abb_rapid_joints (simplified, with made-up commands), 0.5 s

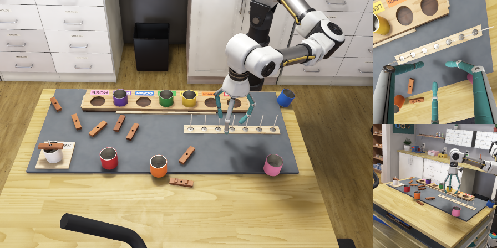R joints 72 19 84 93 -73 -103 -95, 214 -679 974, -1 1 -100, 97 -24 -1, 68, tips 0 -40 199, 35 20 199, -35 20 199. Torso joints 418. Base. Camera 533 -1451 1818, -37 58 -72, 82 57 3
MoveAbsJ [72.1,18.9,83.5,93.1,-72.9,-103.0,-95.4], v10, fine, tool0;
g_MoveTo 67.8;
Set_thumb [0.0,-40.2,199.1];
Set_index [35.0,20.1,199.1];
Set_middle [-34.8,20.4,199.1];
Set_torso [417.8];
Set_base [0.0,0.0,0.0];

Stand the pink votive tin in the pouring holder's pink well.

MoveAbsJ [74.8,15.0,80.1,76.3,-71.7,-98.9,-74.7], v300, fine, tool0;
g_MoveTo 68.1;
Set_thumb [0.0,-40.4,199.1];
Set_index [35.3,20.3,199.2];
Set_middle [-35.0,20.6,199.1];
Set_base [-0.1,-0.1,0.0];
